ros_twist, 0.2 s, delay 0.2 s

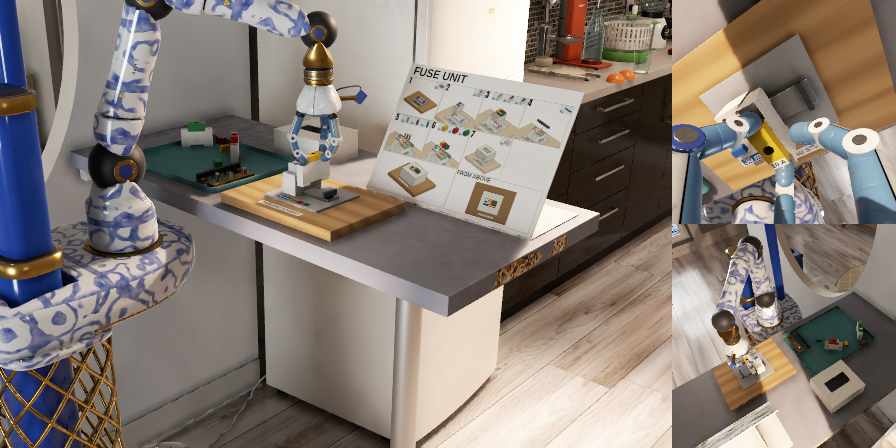R 367 -265 119, 0 0 -100, -86 -51 0, 36, tips 0 -31 146, 12 7 142, -28 17 147. Base. Camera -803 -1394 614, 68 63 -37, 68 -73 1

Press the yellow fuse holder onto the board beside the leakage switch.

twist: {linear: {x: 0.001, y: 0.003, z: -0.032}, angular: {x: 0.00, y: 0.00, z: 0.00}}
gripper: {position: 0.020}
thumb: {thumb_x: 0.000, thumb_y: 0.000, thumb_z: 0.000}
index: {index_x: 0.000, index_y: 0.000, index_z: 0.000}
middle: {middle_x: 0.000, middle_y: 0.000, middle_z: 0.000}
cmd_vel: {linear: {x: 0.000, y: 0.000}, angular: {z: 0.00}}
